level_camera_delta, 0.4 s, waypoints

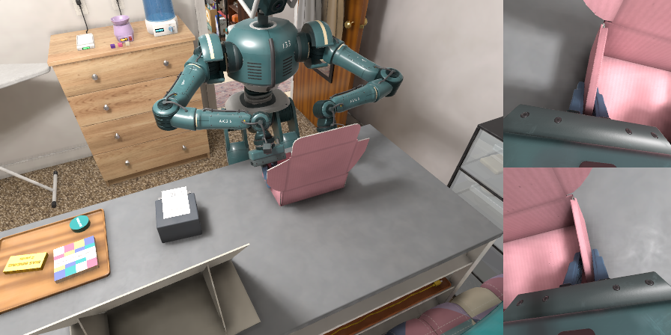R 44 770 788, 17 87 -47, -94 1 -33, 19. L 257 781 864, 16 88 -46, -94 0 -33, 12. Base. Camera 805, -2 66 75, 100 3 0

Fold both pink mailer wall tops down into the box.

R498503497500501502481 L501507499499500499499 B500500500
